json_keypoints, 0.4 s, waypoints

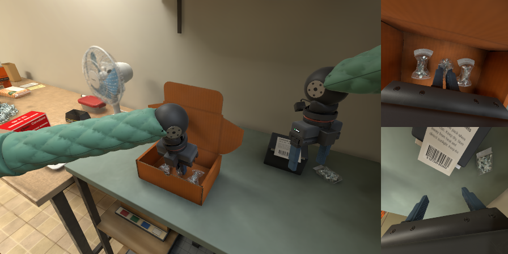R 803 -208 110, -7 -12 -99, 68 -73 4, 81. L 686 123 22, 24 0 -97, 0 -100 0, 8. Base. Camera 307 -101 452, 76 39 -52, 47 -88 3
{"right": {"points": [811.0, -193.7, 228.9, 768.2, -170.9, 108.0, 836.9, -245.3, 112.1]}, "left": {"points": [657.0, 123.0, 138.9, 685.8, 108.8, 22.5, 685.7, 136.7, 22.4]}, "base": [0.0, 0.0, 0.000]}

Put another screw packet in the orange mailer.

{"right": {"points": [934.5, -272.6, 204.8, 876.1, -273.6, 88.4, 964.7, -322.8, 88.5]}, "left": {"points": [656.4, 123.7, 137.1, 685.5, 109.6, 20.7, 685.5, 137.4, 20.7]}, "base": [0.0, 0.1, 0.001]}
